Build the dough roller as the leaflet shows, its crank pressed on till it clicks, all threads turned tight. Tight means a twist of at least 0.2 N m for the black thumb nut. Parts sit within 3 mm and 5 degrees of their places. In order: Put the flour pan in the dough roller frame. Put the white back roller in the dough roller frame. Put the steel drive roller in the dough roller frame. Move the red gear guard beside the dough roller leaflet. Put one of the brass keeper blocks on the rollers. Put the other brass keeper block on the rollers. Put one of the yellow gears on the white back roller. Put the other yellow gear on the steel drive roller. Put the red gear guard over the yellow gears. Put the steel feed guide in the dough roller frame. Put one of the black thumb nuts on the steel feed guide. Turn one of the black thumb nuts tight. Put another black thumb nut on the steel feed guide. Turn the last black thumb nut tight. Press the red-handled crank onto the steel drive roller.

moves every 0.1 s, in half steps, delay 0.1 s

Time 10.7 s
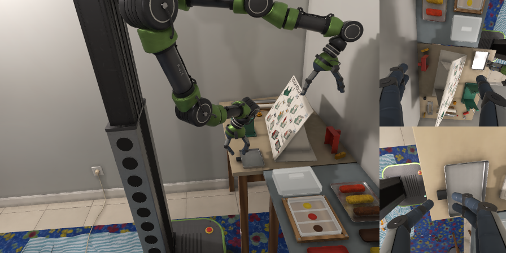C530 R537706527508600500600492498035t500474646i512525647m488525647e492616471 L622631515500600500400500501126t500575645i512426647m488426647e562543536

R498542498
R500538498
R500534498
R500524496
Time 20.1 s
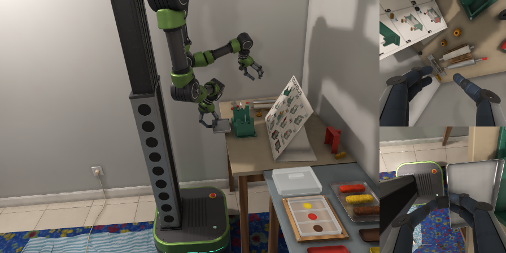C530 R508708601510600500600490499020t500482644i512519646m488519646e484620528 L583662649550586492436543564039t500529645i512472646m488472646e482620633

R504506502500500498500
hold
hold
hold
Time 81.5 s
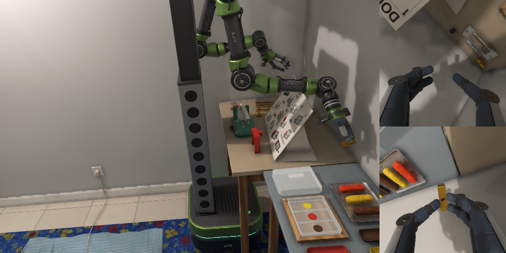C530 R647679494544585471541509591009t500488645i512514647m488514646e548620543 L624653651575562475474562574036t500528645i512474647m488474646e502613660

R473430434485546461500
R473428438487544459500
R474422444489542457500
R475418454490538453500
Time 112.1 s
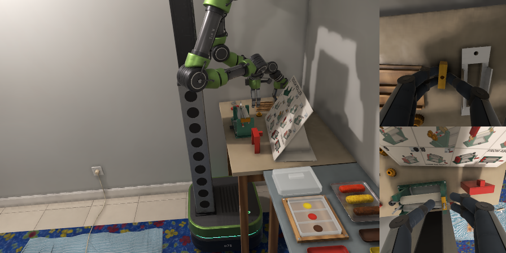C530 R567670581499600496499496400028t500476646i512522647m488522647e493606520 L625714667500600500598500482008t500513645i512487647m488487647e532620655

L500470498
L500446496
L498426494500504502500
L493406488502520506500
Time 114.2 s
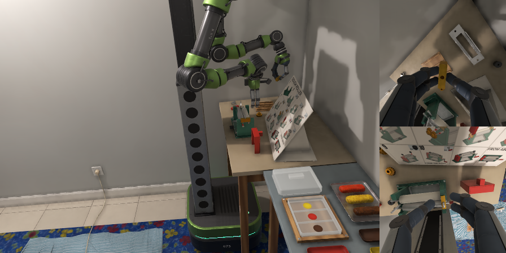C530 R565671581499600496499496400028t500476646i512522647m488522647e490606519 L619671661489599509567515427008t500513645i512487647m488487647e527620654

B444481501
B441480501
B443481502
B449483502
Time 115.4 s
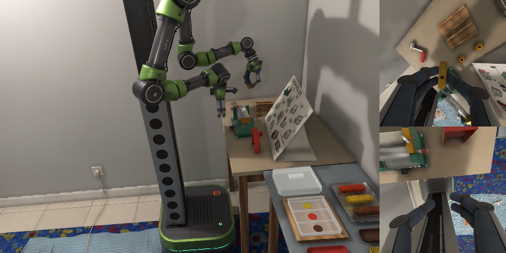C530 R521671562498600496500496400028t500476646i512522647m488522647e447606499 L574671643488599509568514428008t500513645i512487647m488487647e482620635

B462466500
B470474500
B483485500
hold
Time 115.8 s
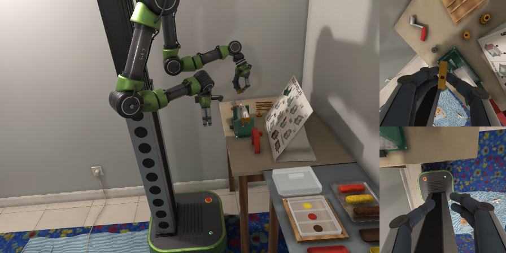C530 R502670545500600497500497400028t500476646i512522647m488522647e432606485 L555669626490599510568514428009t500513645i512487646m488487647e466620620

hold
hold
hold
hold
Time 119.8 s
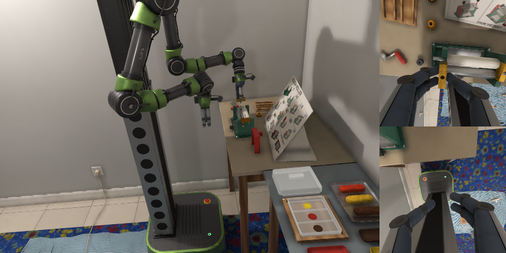C530 R503670546499600496499496400028t500476646i512522647m488522647e431606484 L555680620500600503499503400009t500513645i512487646m488487647e470620620

hold
L500508500
hold
hold
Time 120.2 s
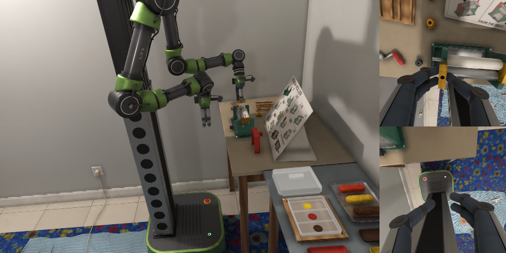C530 R503670546499600496499496400028t500476646i512522647m488522647e431606484 L555682620500600502498502400009t500513645i512487646m488487647e470620620

hold
L498510500500500496500
L498518500499500492500
L498524500501500490500
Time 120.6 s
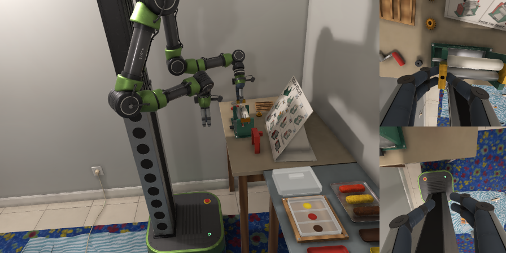C530 R503670546499600496499496400028t500476646i512522647m488522647e431606484 L555683620501600502498502400009t500513645i512487646m488487647e470620620

L498524502501500490500
L498520502
L498518502
L498514500500500498500
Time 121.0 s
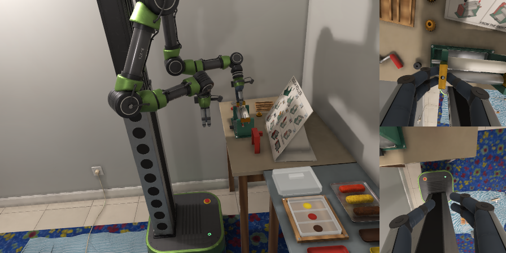C530 R503670545499600496499496400028t500476646i512522647m488522647e431606484 L555686620506600503499503400009t500513645i512487646m488488647e468620620

L496510500
L496506500500500504500
L496506502501500508500
L500506502501500510500
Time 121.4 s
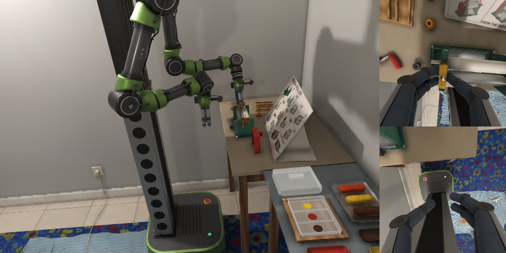C530 R503670546499600496499496400028t500476646i512522647m488522647e431606484 L554687620506600503499503400009t500513645i512487646m488488647e467620619

L500508502499500510500
L502512502
L502516502
L502518500
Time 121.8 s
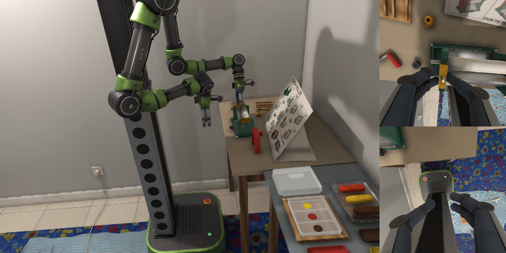C530 R503670545499600496499496400028t500476646i512522647m488522647e431606484 L554688620501600502498502400009t500513646i512487646m488488647e470620620

L500518498
L500514498
hold
hold
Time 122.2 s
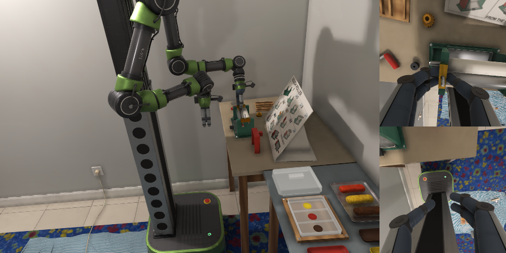C530 R503670546499600496499496400028t500476646i512522647m488522647e431606484 L555691620500600502498502400009t500513645i512487646m488488647e471620620

hold
Lt500493497i500506498m500507497
Lt500499500i500501500m500501500
Lt500502500i500499500m500499500
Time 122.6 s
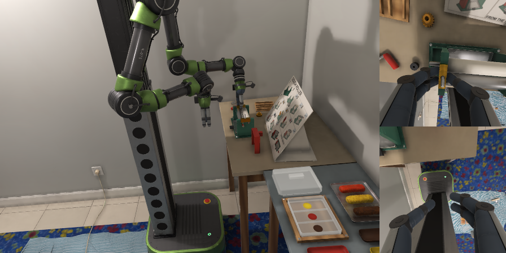C530 R503670546499600496499496400028t500476646i512522647m488522647e431606484 L555691620500600502498502400009t500513646i512487646m488487647e472620620

Lt500503500i500497500m500497500
Lt500504500i500496500m500496500
Lt500508500i500492500m500492500
Lt500508500i500494500
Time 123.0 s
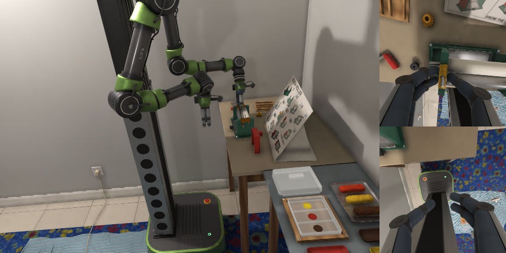C530 R503670546499600496499496400028t500476646i512522647m488522647e431606484 L555691620500600502498502400017t500517646i512483647m488484647e472620620

Lt500507500
Lt500505500
hold
hold
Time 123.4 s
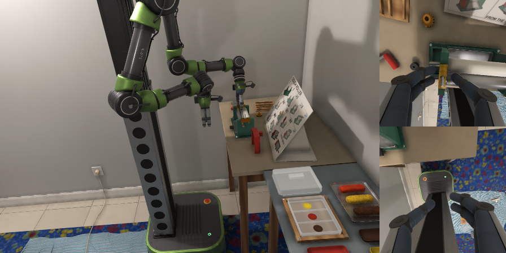C530 R503670546499600496499496400028t500476646i512522647m488522647e431606484 L555691620500600502498502400030t500525646i512478647m488478647e472620620

Lt500500499
hold
Lt500499500m500500499
L500502500t500498501
hold
L500498500t500504500i500495500m500495500
L500478500t500505500
L502454500t500505500
L520432503500498500500t500502500i500498500
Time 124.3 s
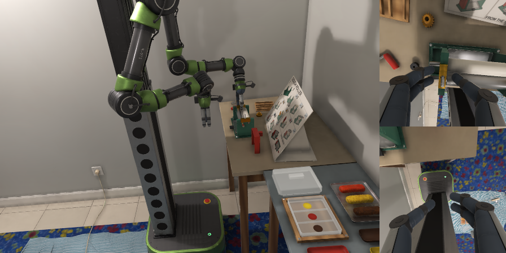C530 R503670546499600496499496400028t500476646i512522647m488522647e431606484 L555690620500600502498502400035t500527646i512475647m488475647e471620620

L543422507500496500500
L577424514500490500500t500499500
L602434523500486500500
L618444527500484500500
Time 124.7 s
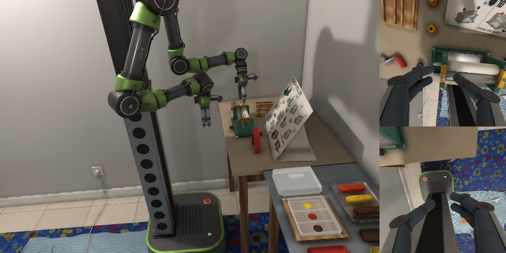C530 R503670546499600496499496400028t500476646i512522647m488522647e431606484 L560679621501600502500502400039t500529646i512473647m488473647e475620621

L618450527500484500500
L602458523500488500500
L577468516500490500500
L547480511
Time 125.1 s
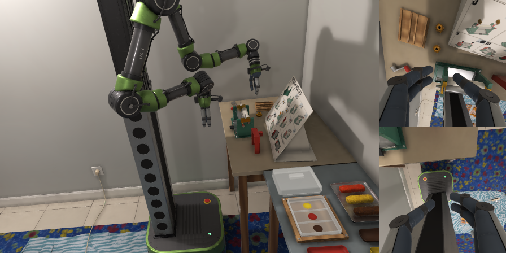C530 R503670546499600496499496400028t500476646i512522647m488522647e431606484 L579670625500600502509502400038t500528646i512473647m488473647e493618624

hold
hold
hold
hold
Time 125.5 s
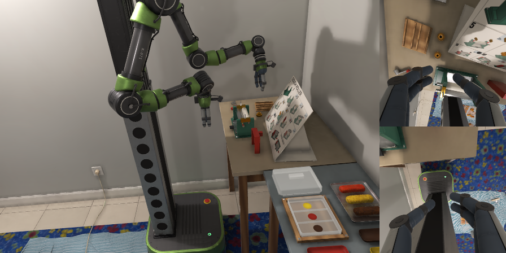C530 R503670546499600496499496400028t500476646i512522647m488522647e431606484 L585668626500600502511502401038t500528646i512473647m488473647e498616626

hold
R498510500e500508500 L498510500e500508500
R498522500e500522500 L498522500e500522500
R498540500e500540500 L498540500e500540500
R498556500e500552500 L498556500e500552500
R500570500e500558502 L498570500e500558500
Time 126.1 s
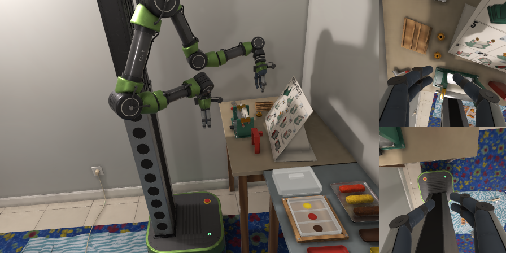C530 R503673546499600496499496400028t500476646i512522647m488522647e431609484 L585670626500600502511502401038t500528646i512473647m488473647e498619626

R500570500e500558502 L498570498e500558500
R500568500e500558502 L498566498e500556500
R498562500e500556500 L500560498e500556500
R498558500e500556500 L500556500e500556500
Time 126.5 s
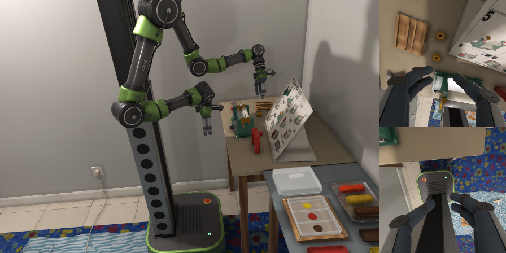C530 R503684546499600496499496400028t500476646i512522647m488522647e431618484 L585681626500600502511502401038t500528646i512473647m488473647e498628626

R498556500e498556500 L500556500e500556500
R498554498e498556500 L498554500e500556500
R498556498e498556500 L498556500e500556500
R498554500e498556500 L498554500e500556500
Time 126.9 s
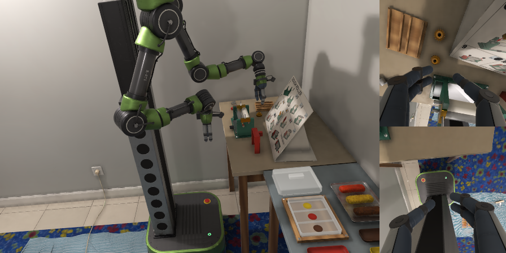C530 R503693546499600496499496400028t500476646i512522647m488522647e431627484 L585690626500600502511502401038t500528646i512473647m488473647e498637626

R498546500e500556500 L498546500e500556500
R498530500e500540498 L498530500e500542500
hold
hold
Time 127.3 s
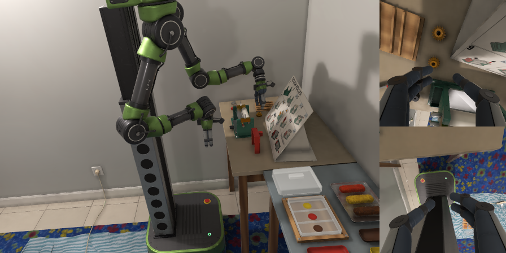C530 R503700546499600496499496400028t500476646i512522647m488522647e431636484 L585697626500600502511502401038t500528646i512473647m488473647e498646626

hold
L499520514498492500500
R500504500 L498538530496482500500
L497548540496476498500
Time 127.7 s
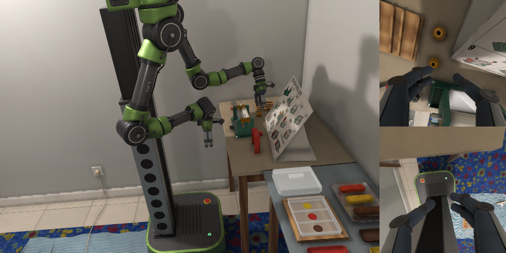C530 R503700546499600496499496400028t500476646i512522647m488522647e431637483 L585698626500600502512502401038t500528646i512473647m488473647e498647626

L497548540496478498500
L498532526498484498500
L499518514
hold
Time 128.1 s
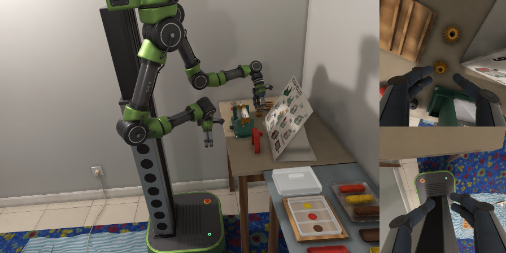C530 R503701546499600496499496400028t500476646i512522647m488522647e431637484 L585705632500600499524499403038t500528646i512473647m488473647e497647627

hold
hold
L498502500
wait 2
L496518500
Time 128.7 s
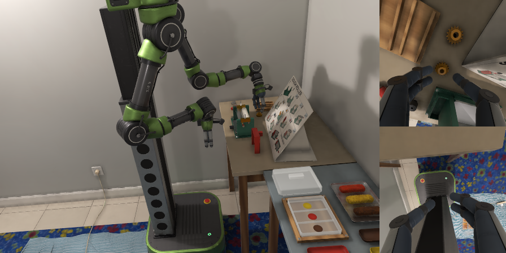C530 R503701546499600496499496400028t500476646i512522647m488522647e431637484 L585706633500600500525499403038t500528646i512473647m488473647e497647627

L494534500
L494544500
L496544500502500500500
L498540500
